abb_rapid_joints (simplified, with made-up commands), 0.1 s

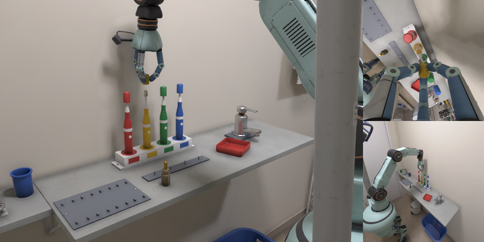R joints -10 27 66 -4 73 66, 589 93 280, 13 -2 -99, 57 -82 9, 17, tips 0 -16 146, 14 8 146, -15 9 146. Torso joints 277. Base. Camera -253 635 466, 73 -60 -31, -63 -78 1
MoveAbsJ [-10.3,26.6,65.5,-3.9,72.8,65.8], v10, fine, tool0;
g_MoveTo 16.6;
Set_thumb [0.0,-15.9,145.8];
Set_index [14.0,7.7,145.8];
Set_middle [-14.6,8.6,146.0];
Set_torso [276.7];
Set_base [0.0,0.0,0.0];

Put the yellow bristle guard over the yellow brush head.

MoveAbsJ [-10.0,27.1,66.8,-3.5,71.3,65.6], v80, fine, tool0;
g_MoveTo 1.9;
Set_thumb [0.0,-8.1,142.0];
Set_index [4.2,2.5,141.2];
Set_middle [-4.8,2.7,141.3];
Set_base [-0.1,0.1,0.0];
